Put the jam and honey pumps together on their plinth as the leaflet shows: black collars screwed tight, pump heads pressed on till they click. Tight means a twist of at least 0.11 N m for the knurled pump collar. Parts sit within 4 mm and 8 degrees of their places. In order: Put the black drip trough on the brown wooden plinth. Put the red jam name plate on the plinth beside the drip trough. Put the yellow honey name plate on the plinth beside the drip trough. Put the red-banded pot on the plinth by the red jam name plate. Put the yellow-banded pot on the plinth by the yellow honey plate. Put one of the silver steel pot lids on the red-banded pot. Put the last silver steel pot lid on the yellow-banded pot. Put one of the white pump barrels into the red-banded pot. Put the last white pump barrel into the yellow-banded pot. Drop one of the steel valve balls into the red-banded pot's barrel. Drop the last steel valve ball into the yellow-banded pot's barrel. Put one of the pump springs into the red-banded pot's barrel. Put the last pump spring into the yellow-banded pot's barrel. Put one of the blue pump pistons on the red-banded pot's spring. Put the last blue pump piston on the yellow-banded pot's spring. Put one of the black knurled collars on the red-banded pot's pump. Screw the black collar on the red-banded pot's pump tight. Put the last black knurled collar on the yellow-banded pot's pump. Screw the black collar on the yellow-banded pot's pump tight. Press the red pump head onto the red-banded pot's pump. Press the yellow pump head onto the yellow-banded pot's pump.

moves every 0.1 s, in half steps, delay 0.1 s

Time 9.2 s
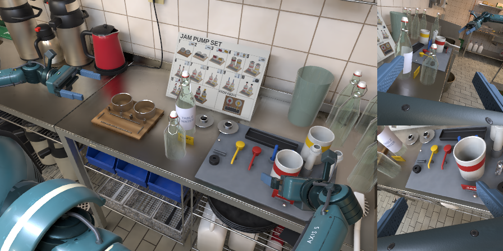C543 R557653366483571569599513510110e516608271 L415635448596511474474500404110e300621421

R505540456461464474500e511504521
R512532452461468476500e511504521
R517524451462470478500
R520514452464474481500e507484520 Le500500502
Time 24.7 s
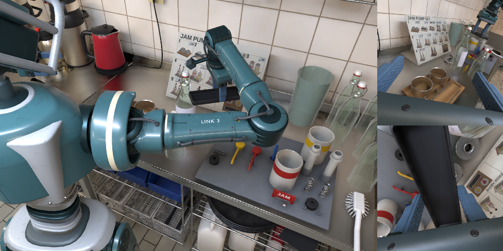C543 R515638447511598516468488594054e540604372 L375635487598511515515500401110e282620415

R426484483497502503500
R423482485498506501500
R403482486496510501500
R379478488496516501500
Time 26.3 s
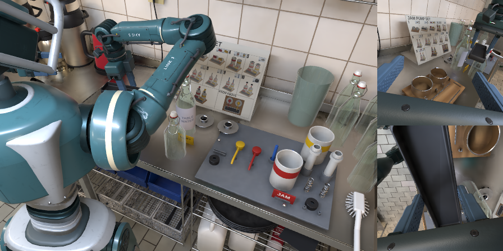C543 R440649458519598497528497596054e496582432 L375635487598511515515500401110e282621415

R452618550499516498500
R457618547499514498500
R462612544498512500500
R465604541500510500500
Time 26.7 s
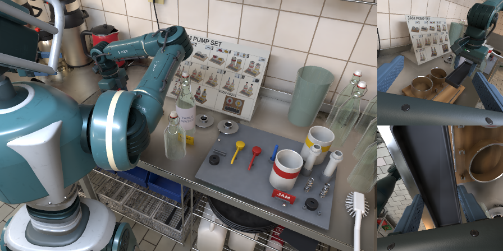C543 R429674468520598493539499592054e482597442 L375635487598511515515500401110e282620415

R470586536502506500500
R475566527502504500500
R486536515
R497514505500500500500
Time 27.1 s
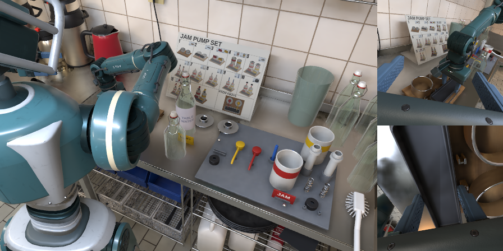C543 R423690474519598491543500590054e473607445 L375635487598511515515500401110e282620415

hold
hold
R497496495500496498500
R494496492501494496500
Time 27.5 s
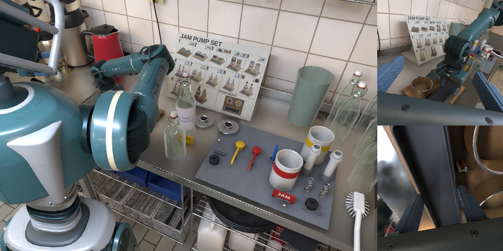C543 R423691475519598491543500590054e473607445 L375635487598511515515500401110e282621415

R493504494507496496500
R496514499514498495500
R500516500
R500512500504500499500
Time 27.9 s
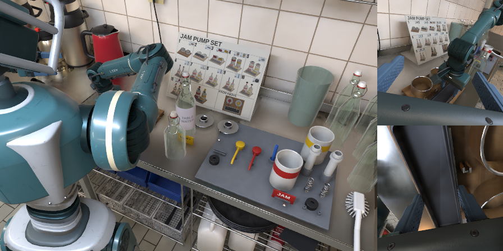C543 R421692474522597498540493591054e472606445 L375635487598511515515500401110e282621415

R501508496
R501504494
R503502495498500501500
R501504496493498502500
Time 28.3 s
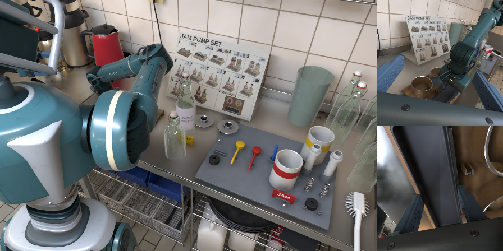C543 R422693473522597499541492591054e472607445 L375635487598511515515500401110e282621415

R499506498489498503500
R498508500489498503500e491510502
R498508501493498502500e494504500
R498506501498498501500
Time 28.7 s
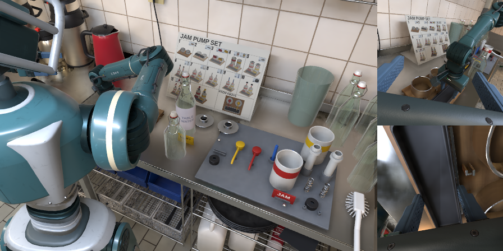C543 R422694473521597492541498591054e471608445 L375635487598511515515500401110e282620415

R498506501
hold
hold
R498506500500498502512
hold
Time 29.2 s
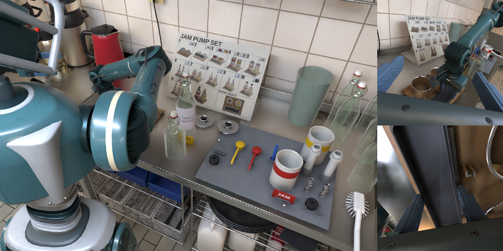C543 R422694473522597492540498591054e471608445 L375635487598511515515500401110e282621415

hold
hold
hold
hold
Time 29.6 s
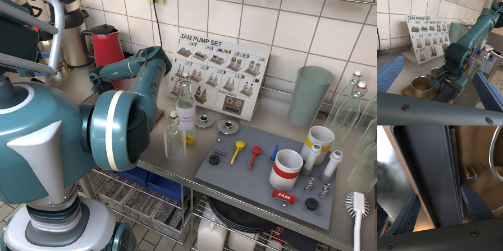C543 R422695473521597492540499592066e471609445 L375635487598511515515500401110e282621415

hold
R500468500
R502434499500500502500
R510404492499502506500
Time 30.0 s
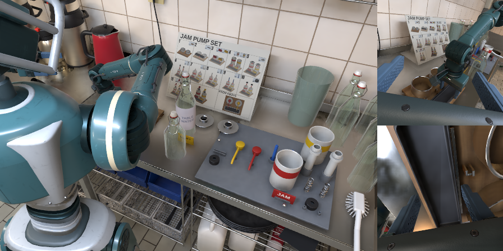C543 R422689473521598492540499592066e473605445 L375635487598511515515500401110e282620415

R521392483496504509500
R539390467492506515500
R557396453489506518500
R574404442488506522500
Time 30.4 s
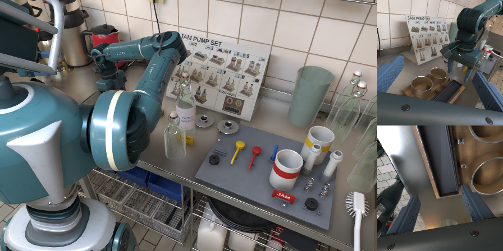C543 R430667467511599488543506590066e489593439 L375635487598510515515500401110e282621415

R582410438490506524503e626466426
R590420436494502523500e623478413
R597428436499498520500e618486398
R603438435504494517500
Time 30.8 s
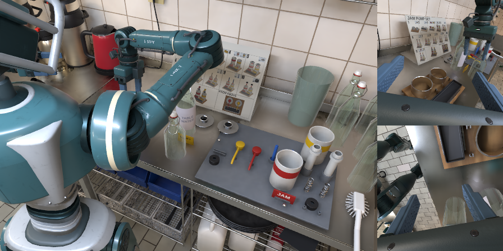C543 R449649454495599484542516589069e515588421 L375635487598511515515500401110e282620415

R602446439509492515504
R584462451510490509500
R567474463509492504500
R562482468507494504500
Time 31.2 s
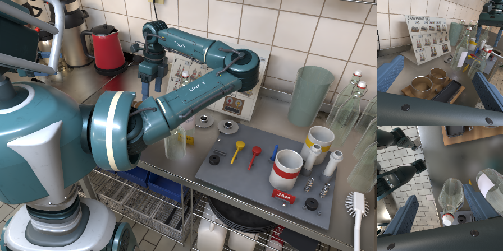C543 R467640444489599491536512593073e531591400 L375635487598511515515500401110e282620415

R571486464509498504506
R593496451511510505500
R610510441512526503500
R615536438506544501503
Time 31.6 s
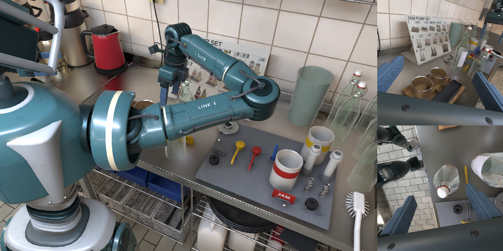C543 R485639435485599500542506590079e539601376 L375635487598511515515500401110e282620415

R610554441502560500504
R593566449499566498500e488562384
R574566459497564497500e482552409 Le500496500
R555558470495554497500
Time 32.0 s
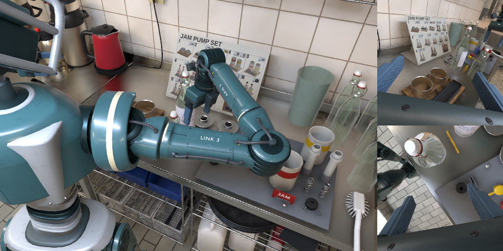C543 R505651425487599508577506564083e537615351 L375635487598511515515500401110e282621415

R545548476496548499503
R558560465494558499500
R576572451494572499500e466528421
R590576436492578498500e459530417
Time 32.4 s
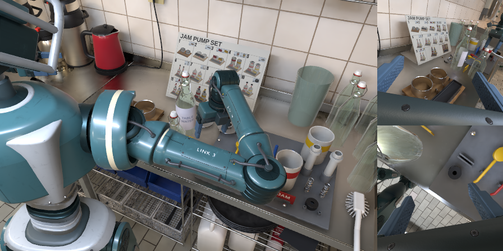C543 R518664418490599510597507525086e532620337 L375635487598511515515500401110e282620415

R597566427493576496500e456524427
R596548423491564496500e460516438
R587530423491548496503e465510450
R569514439493530496500e475506467
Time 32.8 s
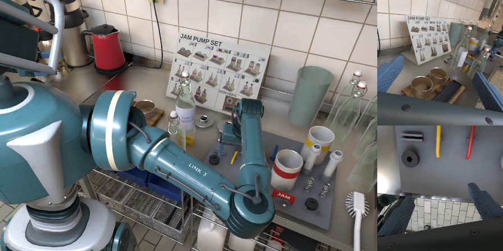C543 R538674403496600508598505479089e524624324 L375635487598511515515500401110e282620415

R551504453495518497500
R558500451495514497500
R576502437493516496500e488494483
R590504436493516496500e494494490
